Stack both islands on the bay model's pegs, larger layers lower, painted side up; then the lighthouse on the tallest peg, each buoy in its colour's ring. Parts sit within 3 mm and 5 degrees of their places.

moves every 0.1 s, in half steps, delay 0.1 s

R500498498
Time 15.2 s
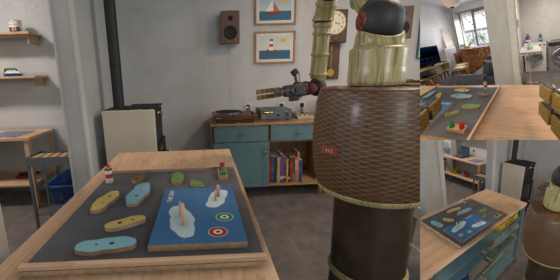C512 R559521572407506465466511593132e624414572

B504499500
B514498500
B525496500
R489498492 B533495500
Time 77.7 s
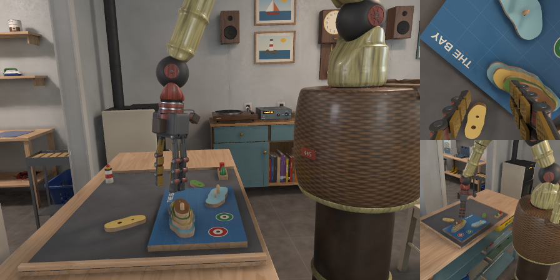C512 R467566430491599491570499428059e527407451

R399512444500542502500
R423520457498528502500
R455524474498514502500
R481518489
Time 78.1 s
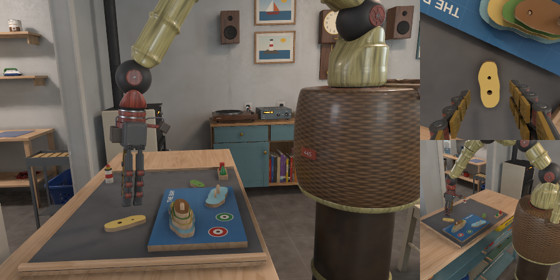C512 R446569419489599494546500411059e519419444

hold
hold
hold
R500508502500500500496
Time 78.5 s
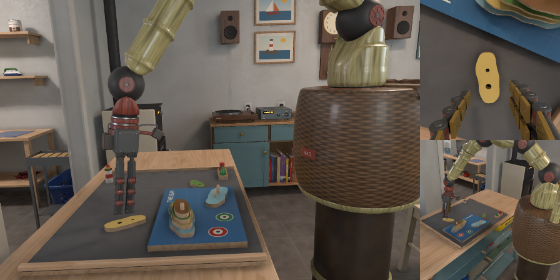C512 R443572417488599494544500410059e517423443

R498520502
R498532500
R498536500
R502534502
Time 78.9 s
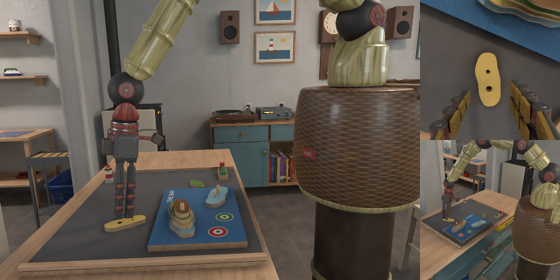C512 R442576417489599494544500410058e516427443

R500524502
R502512502
R502506502
R502502502
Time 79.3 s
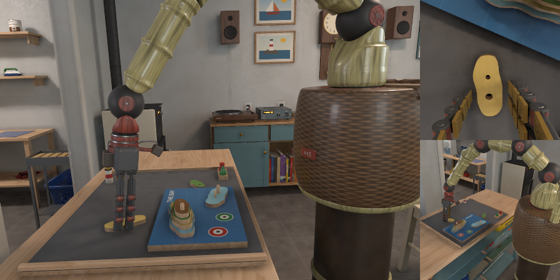C512 R442583417489599494544500410055e514431442

hold
hold
hold
R502496500500500500472
hold
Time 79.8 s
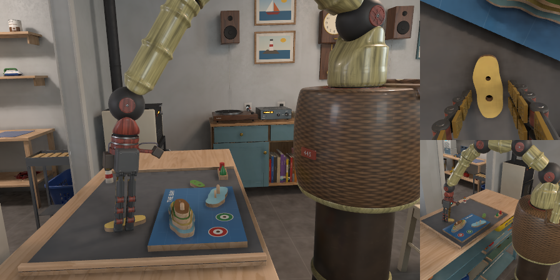C512 R442583417488599494544500410055e514432442

hold
hold
hold
hold
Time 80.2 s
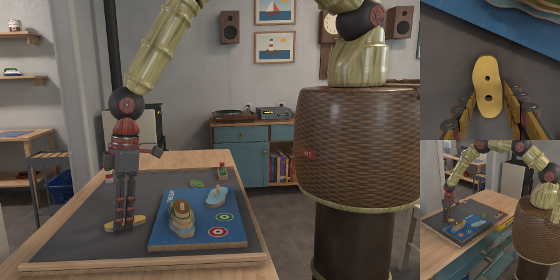C512 R442583417489599494544500410039e514432442

hold
hold
R502492502
R502486502
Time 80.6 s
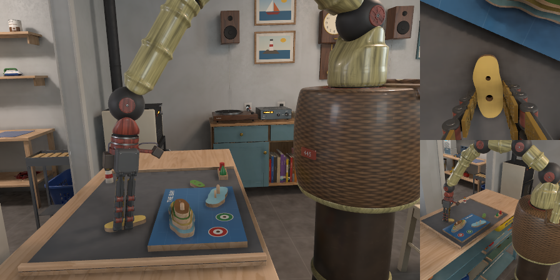C512 R442583417489599494544500410038e514432442

R504470503
R506452503
R515434510500512500500
R534428521500534500500
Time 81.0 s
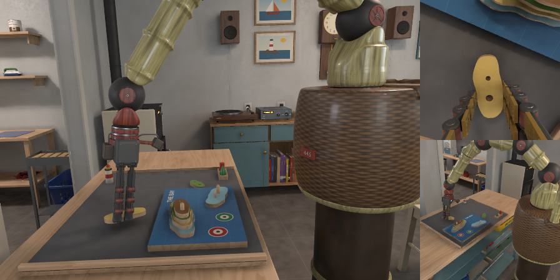C512 R443576417488599494543500410038e516427443

R553442529500552500500
R562470535500562498500
R564492537500568498500
R560500534500570498500
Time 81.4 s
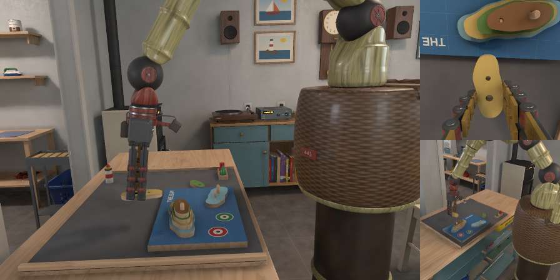C512 R454567423486599499505500400038e523414444

R556498532500570498500
R556498532500570498500
R558498532500570500500
R556496532500570500500
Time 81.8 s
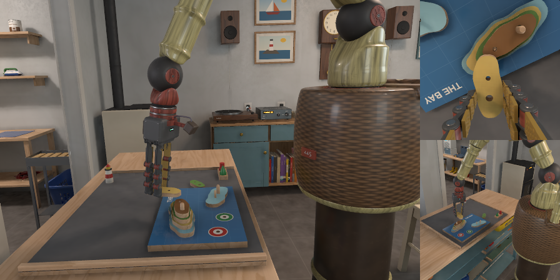C512 R466567430488599506454500411038e528409445

R554496532500570498500
R555498530500570498500
R554498532500570500500
R556496532500570500500
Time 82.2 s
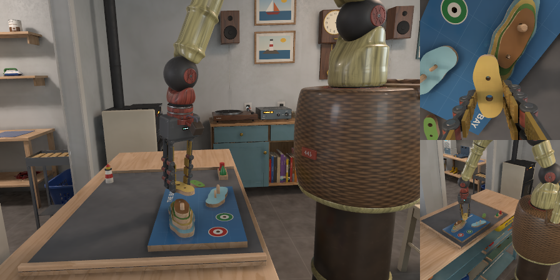C512 R478567436493599511416500445038e532407446

R558496534500570498500
R562498535500570498500
R564498535500570500500
R568500537500568500500
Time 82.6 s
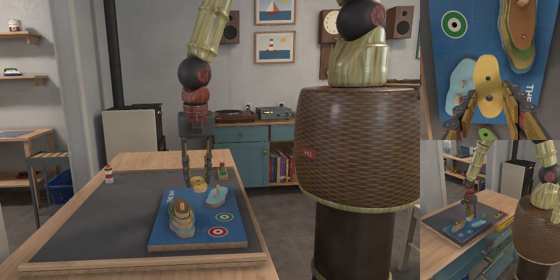C512 R491567442499599514400500495038e536404448

R560502534500554500500
R547508526500532498500
R528508516500516498500
R511504508
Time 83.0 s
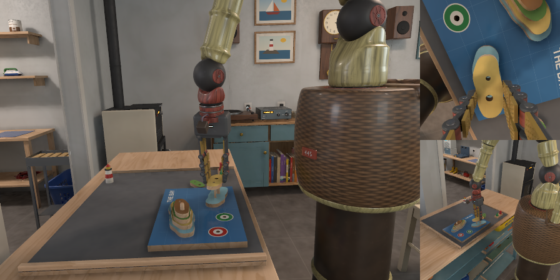C512 R502568449504599513404500528038e539403452

hold
hold
hold
hold
R501502504
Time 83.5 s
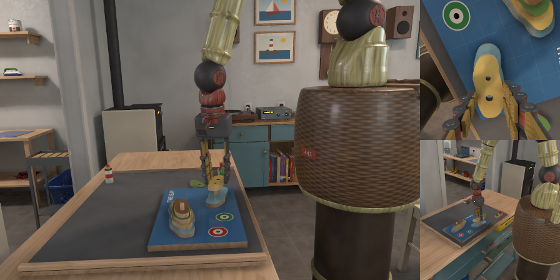C512 R503569449505599513404501529038e539403452

R499506504
R499508504
R500506502
R502508502
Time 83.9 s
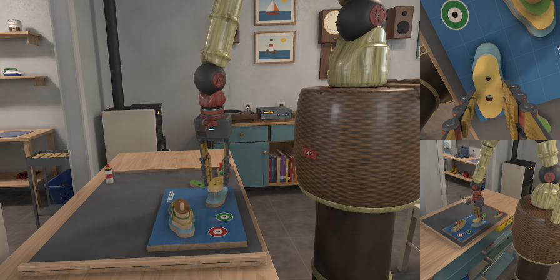C512 R502570449505599513404501529038e538405452

R502508502
R502508502
R502508500
R502508500
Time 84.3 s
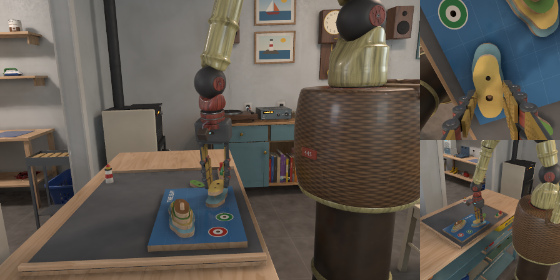C512 R502573449505599513404501529038e537406452

R502508502
R502508502
R502508502
R502508500
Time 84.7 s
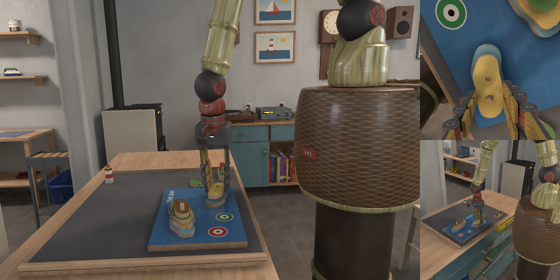C512 R502575449505599513404501529038e536408452

R502508500
hold
R502498502
hold
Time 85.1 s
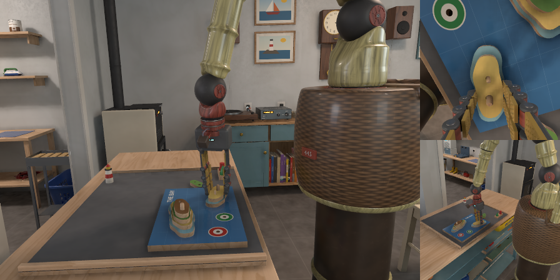C512 R502577449505599513404501529038e535410451

hold
R502498502498500500510
hold
hold
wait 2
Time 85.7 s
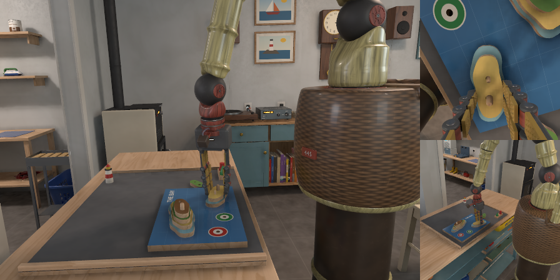C512 R502577449505599512404501529038e535410452

hold
hold
hold
R502488502
